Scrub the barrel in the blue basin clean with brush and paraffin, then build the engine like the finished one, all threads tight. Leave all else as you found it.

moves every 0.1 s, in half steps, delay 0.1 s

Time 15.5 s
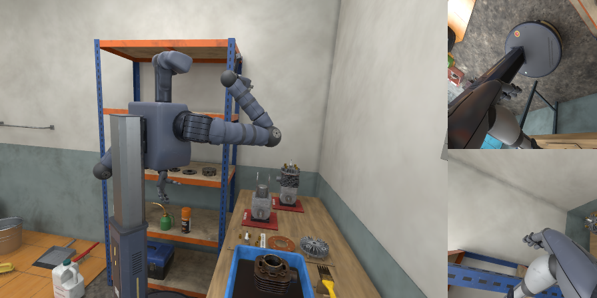C511 R519464548481483597594523523096t515488623i521606624m504606625r487607622l472604602e551530485 L434623545579540454555420525096t515512623i521394624m504394625r487393622l472396602e350587520

B500500428
R500500498 B500500425
L502500500 B500500425
B500500426
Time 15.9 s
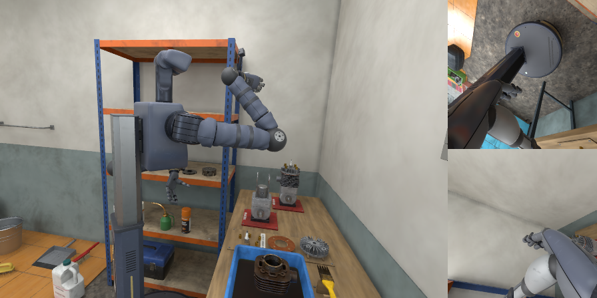C511 R529464528499483598597523505096t515488623i521606624m504606625r487607622l472604602e549530458 L445623541569540440559420513096t515512623i521394624m504394625r487393622l472396602e360587535

B500500430
B500500435
B500500443
B500500452
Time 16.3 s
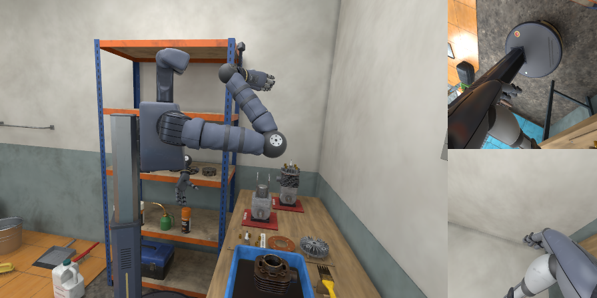C511 R537464501523483596595523481096t515488623i521606624m504606625r487607622l472604602e540530431 L459623534552540425560420499096t515512623i521394624m504394625r487393622l472396602e373587548

B500500463
B500500474
R500500504 B500500486
L498500502500498500500
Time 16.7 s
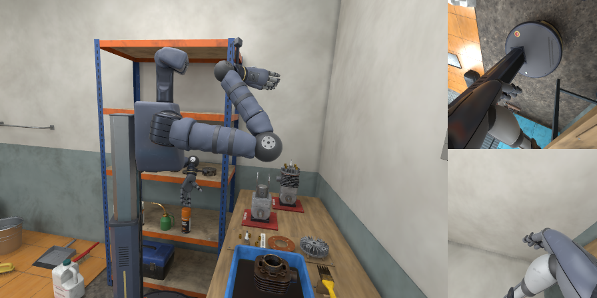C511 R538464487535483592592523470096t515488623i521606624m504606625r487607622l472604602e533530417 L465623530542540419560420491096t515512623i521394624m504394625r487393622l472396602e381587553

hold
hold
hold
hold
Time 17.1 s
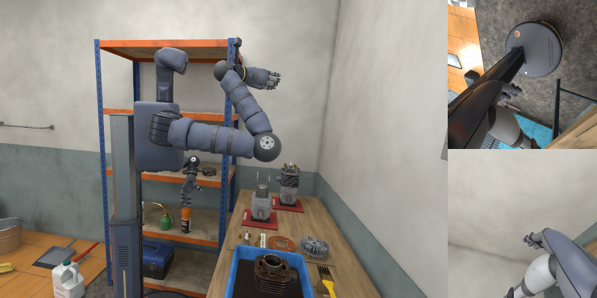C511 R538464487535483592592523469096t515488623i521606624m504606625r487607622l472604602e533530417 L465623530542540419560420491096t515512623i521394624m504394625r487393622l472396602e381587553

hold
R502502500
R506506500498500500500
R514512497494500500500e498516498
R524518493492498498500e494528496
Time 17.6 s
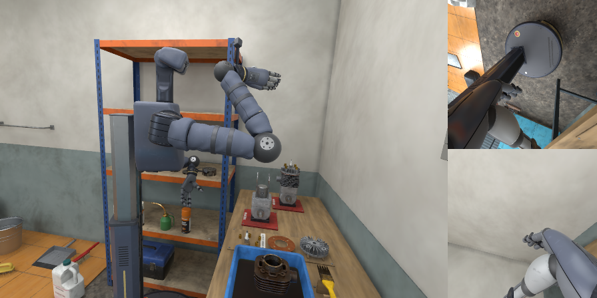C511 R539465487535483592592523469096t515488623i521606624m504606625r487607622l472604602e532531416 L465623530542540419560420492096t515512623i521394624m504394625r487393622l472396602e381587553

R532526491490498498500e492540492
R538534488488500499500e489546488
R541542486486500497500e485554487
R547550482484500497500e481564485
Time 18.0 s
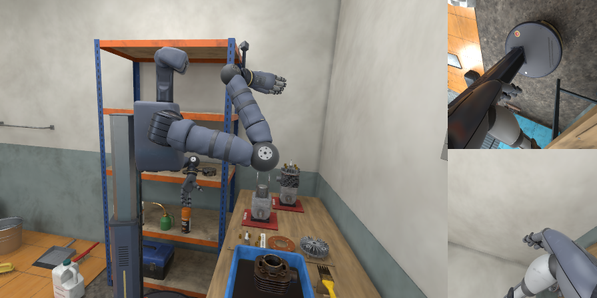C511 R546470485534490593593520468096t515488623i521606624m504606625r487607622l472604602e531539415 L465623530542540419560420491096t515512623i521394624m504394625r487393622l472396602e381587553

R553558476482500497500e475568483
R557568472478500495500e467570479
R559578467476500495500e461574476
R558588461474502493500e453576474
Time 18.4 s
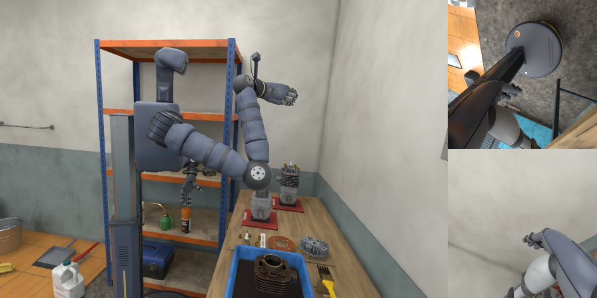C511 R555482481534501594593513466096t515488623i521606624m504606625r487607622l472604602e525553411 L465623530542540419560420491096t515512623i521394624m504394625r487393622l472396602e381587553

R556598456472504493500e445576472
R554606450470504493500e439574471
R550614444466504493500e433570469
R543622436464504492500e425564467
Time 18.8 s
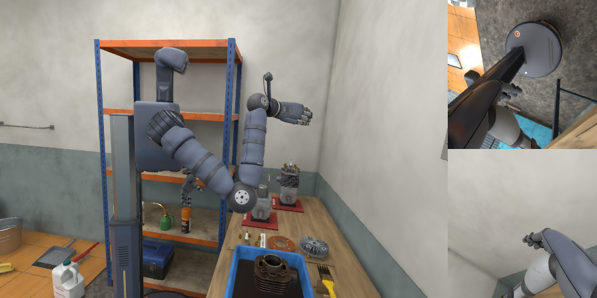C511 R570506470536521591593500463096t515488623i521606624m504606625r487607622l472604602e513570405 L465624530542540419560420491096t515512623i521394624m504394625r487393622l472396602e381587553

R535626430462504492500e418558465
R525628427458504492500e416550466
R517628421456504494500e415542468
R508628418456502494500e413534468
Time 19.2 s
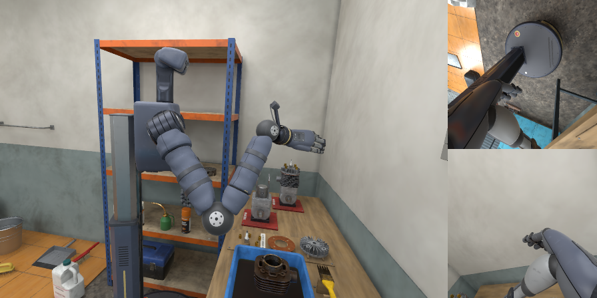C511 R578534455540544580592483464096t515488623i521606624m504606625r487607622l472604602e496583397 L465623529542540419560420491096t515512623i521394624m504394625r487393622l472396602e381587553

R500624416454502494500e412526466
R492618414452502496500e415516468
R484610415454500498500e419508469
R478602417454498498500e423504471
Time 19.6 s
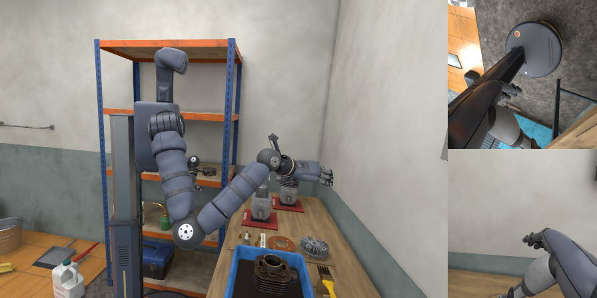C511 R579563435544567560590467471096t515488623i521606624m504606625r487607622l472604602e476588390 L465623530542540419560420491096t515512623i521394624m504394625r487393622l472396602e381587553

R475592421456498498500e429500473
R471580425458498500500e435494475
R471568429462496502500e443490478
R471558437466496501500e451488482
